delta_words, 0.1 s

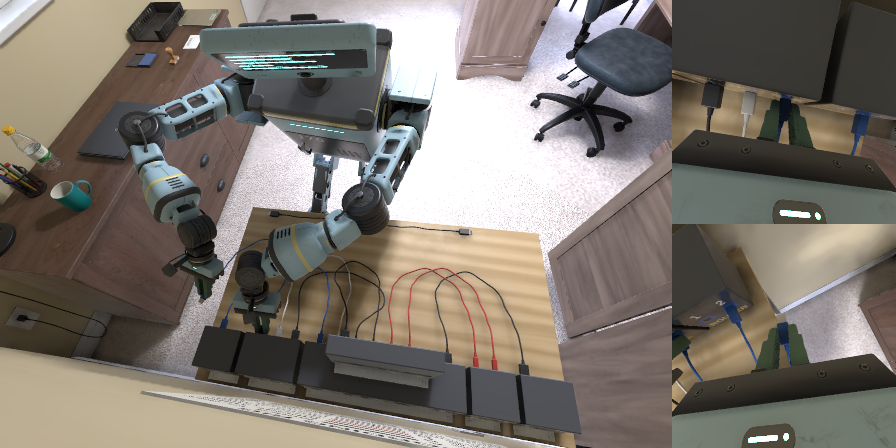R -445 839 283, -21 86 -46, -91 0 41, 14. L -276 871 184, -7 87 -48, -99 1 16, 14. Base. Camera 932, -7 86 50, 100 8 0

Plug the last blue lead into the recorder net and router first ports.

R left 1 down 1 near 1 tipaway 0 close 14 L down 1 near 5 tipnear 1 close 14 B500500500
